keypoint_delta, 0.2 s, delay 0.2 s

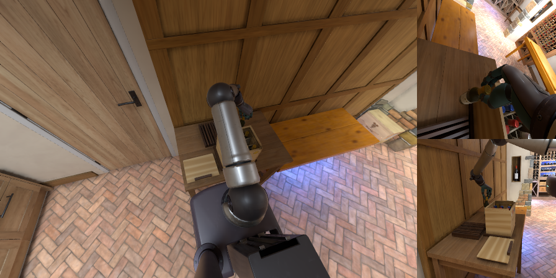R 248 747 675, -1 100 1, 97 1 -25, 15, tips 15 31 124, 24 61 125, 6 61 125, -10 41 57, -22 40 52. Base. Camera 991, 0 84 55, 100 0 0

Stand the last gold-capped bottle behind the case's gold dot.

R509415481506499507472501501t504528489i497484494m500487494r499501499l500501499 B500500500
